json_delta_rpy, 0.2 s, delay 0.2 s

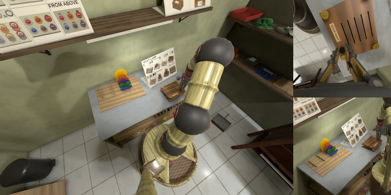R 380 -428 102, 0 0 -100, 94 -33 1, 19. Base. Camera 36 153 874, 47 -26 -85, -49 -87 0

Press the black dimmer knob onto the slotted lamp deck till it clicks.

{"arm": {"position": {"x": 0.5, "y": 0.8, "z": 0.0}, "grip": 0.00}}
